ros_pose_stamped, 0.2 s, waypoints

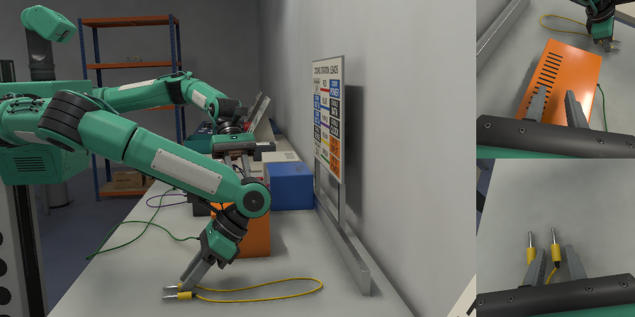R 548 -576 818, -63 -10 -77, -16 99 0, 30. L 653 -304 956, 17 -62 -76, -96 -27 1, 30. Base. Camera 677 -1394 1210, -2 98 -18, 100 2 -4
right_pose: {position: {x: 0.5481, y: -0.5765, z: 0.8175}, orientation: {x: 0.074, y: -0.937, z: 0.025, w: 0.340}}
right_gripper: {position: 0.0302}
left_pose: {position: {x: 0.6530, y: -0.3043, z: 0.9560}, orientation: {x: 0.748, y: -0.568, z: 0.271, w: 0.210}}
left_gripper: {position: 0.0295}
base: {forward: 0.0000, left: 0.0000, turn_left: 0.000}

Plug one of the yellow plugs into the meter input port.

right_pose: {position: {x: 0.5475, y: -0.5770, z: 0.8148}, orientation: {x: 0.074, y: -0.937, z: 0.025, w: 0.340}}
left_pose: {position: {x: 0.6530, y: -0.3043, z: 0.9561}, orientation: {x: 0.748, y: -0.568, z: 0.271, w: 0.210}}
